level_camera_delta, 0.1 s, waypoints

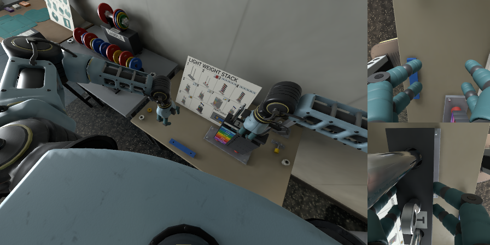R 251 470 192, 3 100 2, -56 4 -83, 43, tips 19 -48 131, 19 11 132, -19 10 132, -19 -49 131. L -77 550 294, 1 100 0, 56 0 83, 58, tips 19 57 131, 19 -17 131, -19 -17 131, -19 58 131. Base. Camera 715, 0 90 44, 100 0 0

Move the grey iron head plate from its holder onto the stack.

R500502500500500499485t500535495i498457465m498457465r498551488 L500500500500500500501t500500500i500499500m500500500r500500500 B500500500
